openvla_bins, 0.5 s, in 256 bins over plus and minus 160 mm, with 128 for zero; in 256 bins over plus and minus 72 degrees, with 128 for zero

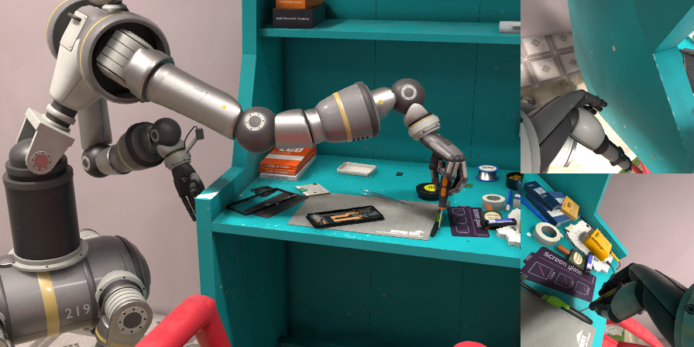R 373 30 1578, -7 98 18, 87 15 -47, 13, tips 13 25 104, 20 49 105, 6 53 105, -9 34 48, -18 34 44. L -137 75 1828, 26 67 -69, -33 -61 -72, 81, tips 13 10 103, 18 -89 104, 3 -89 105, -11 -90 102, -24 -88 86. Camera 1407, -3 -94 -34

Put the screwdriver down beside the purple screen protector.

136 128 147 126 128 128 0 128 128 128 128 128 128 128 128 128 128 128 128 128 128 128 128 128 128 128 128 128 255 128 128 128 128 128 128 128 128 128 128 128 128 128 128 128
